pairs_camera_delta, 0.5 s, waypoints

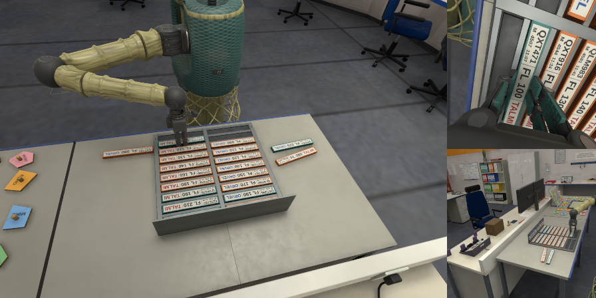R -189 -43 1043, -5 64 77, 22 76 -61, 29. Base. Camera 817, 5 -64 -77

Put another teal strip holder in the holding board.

position x=+0 y=+2 z=+2 grip=+15 | base forward=+0 left=+0 turn_left=+0.0
